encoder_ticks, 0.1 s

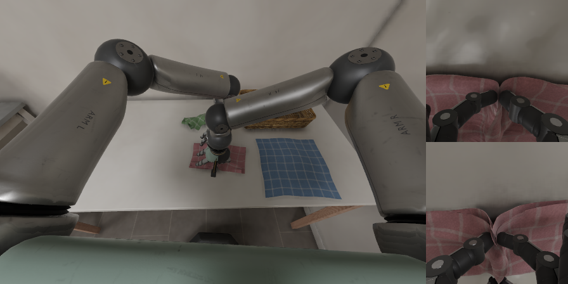R joints 101 9 -113 110 -68 -10 104, 466 -1 41, 21 1 -98, 7 100 2, 1, tips 0 -12 143, 23 85 143, 0 7 144, -23 87 141. L joints 103 -4 -126 71 -61 27 -108, 571 -11 41, -6 2 -100, -8 -100 -2, 0, tips 0 11 143, 23 -91 139, 0 -7 144, -23 -86 141. Torso joints 692. Base. Camera 132 3 611, 61 3 -79, 4 -100 0
3195,2147,759,3300,1277,1940,3230,1,0,-12,143,23,85,143,0,7,144,-23,87,141,3223,2004,613,2851,1357,2357,817,0,0,11,143,23,-91,139,0,-7,144,-23,-86,141,692,0,0,2048

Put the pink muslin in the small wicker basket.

3230,2157,791,3317,1249,1980,3240,0,0,-4,140,23,89,140,0,-4,139,-23,90,139,3261,2009,627,2864,1333,2385,814,0,0,4,140,23,-89,140,0,4,139,-23,-79,144,692,0,0,2048
